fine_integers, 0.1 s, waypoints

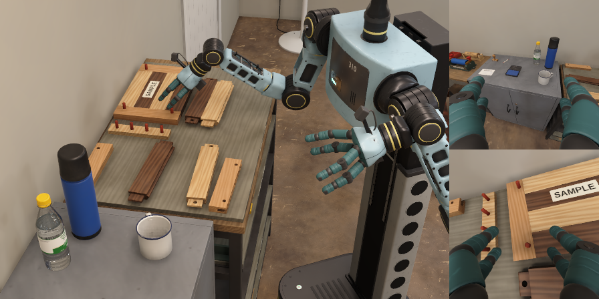R 488 -451 100, 58 -27 -77, -61 -77 -18, 73, tips 19 -45 131, 19 45 131, -19 45 131, -19 -45 131. L 387 374 407, 90 -24 -38, -27 -96 -4, 112, tips 19 66 131, 19 -66 131, -19 -66 131, -19 66 131. Base. Camera 906 1286 1222, -26 -75 -60, -94 33 -1
48839,-45071,9954,27181,-10395,10450,7344,1859,-4483,13111,1857,4481,13082,-1857,4461,13112,-1857,-4464,13095,38653,37405,40695,24820,-3714,16791,11170,1858,6611,13104,1857,-6613,13101,-1857,-6613,13101,-1857,6614,13101,0,0,0

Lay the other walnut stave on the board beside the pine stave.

54071,-39326,9797,29539,-5137,10772,7382,1859,-4501,13111,1857,4515,13080,-1857,4496,13110,-1857,-4498,13094,38647,37408,40701,24813,-3721,16807,11170,1858,6612,13103,1857,-6616,13100,-1857,-6616,13100,-1857,6616,13100,21,20,0
